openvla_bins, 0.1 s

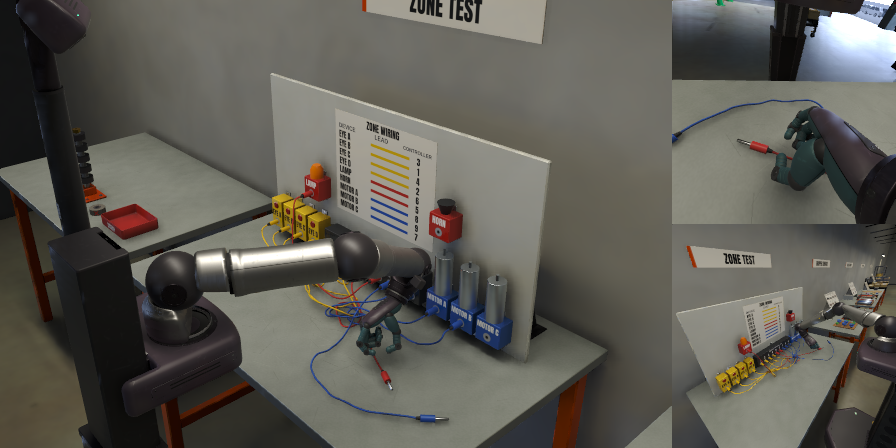R 107 312 1693, 11 99 -1, -98 11 -19, 13, tips 17 27 107, 18 67 108, 7 44 74, -10 40 66, -21 39 60. Base. Camera 1077, -2 -89 -45

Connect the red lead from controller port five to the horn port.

130 138 125 128 127 127 34 128 128 128 128 128 128 128 128 128 128 128 128 128 128 128 128 128 128
